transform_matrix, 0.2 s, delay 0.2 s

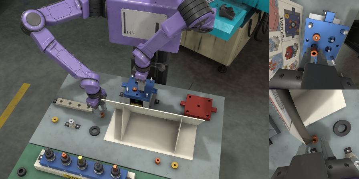R 373 -149 865, 4 16 -99, 96 -28 0, 37. L 242 26 958, 1 0 -100, -100 2 -1, 21. Base. Camera 1103 201 1975, -62 -15 -77, -24 97 0
right matrix: 0.273 0.961 0.042 0.373 0.947 -0.276 0.162 -0.149 0.167 -0.004 -0.986 0.865; gripper: 0.037
left matrix: -0.017 -1.000 0.008 0.242 -1.000 0.017 0.002 0.026 -0.002 -0.008 -1.000 0.958; gripper: 0.021
base: 0.000 0.000 0.000

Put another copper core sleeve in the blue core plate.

right matrix: 0.271 0.961 0.050 0.374 0.947 -0.276 0.165 -0.149 0.172 0.003 -0.985 0.849; gripper: 0.000
left matrix: -0.018 -1.000 0.007 0.241 -1.000 0.018 0.001 0.026 -0.002 -0.007 -1.000 0.939; gripper: 0.000
